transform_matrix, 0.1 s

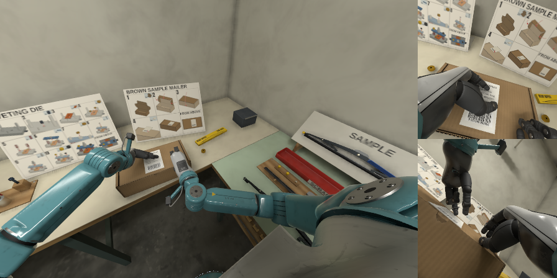R 555 -122 100, 79 -8 -61, 61 -7 79, 9, tips 16 38 123, 21 61 126, 4 61 125. L 608 -42 110, 4 -78 -63, -87 -34 36, 18, tips 15 -29 124, 16 -81 127, 7 -43 74. Base. Head -31 42. Camera 138 -44 570, 64 -38 -67, -51 -86 0
right matrix: 0.112 0.606 0.788 0.555 0.994 -0.073 -0.085 -0.122 0.006 0.792 -0.610 0.100; gripper: 0.009; thumb: 0.016 0.038 0.123; index: 0.021 0.061 0.126; middle: 0.004 0.061 0.125
left matrix: 0.497 -0.867 0.043 0.608 -0.529 -0.342 -0.776 -0.042 0.688 0.363 -0.629 0.110; gripper: 0.018; thumb: 0.015 -0.029 0.124; index: 0.016 -0.081 0.127; middle: 0.007 -0.043 0.074
base: 0.000 0.000 0.000
head: -0.540 0.732

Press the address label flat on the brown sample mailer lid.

right matrix: 0.114 0.609 0.785 0.557 0.994 -0.071 -0.088 -0.123 0.002 0.790 -0.613 0.096; gripper: 0.018; thumb: 0.014 0.028 0.125
left matrix: 0.521 -0.853 0.030 0.592 -0.537 -0.355 -0.766 -0.036 0.664 0.383 -0.643 0.097; gripper: 0.024; index: 0.010 -0.091 0.126
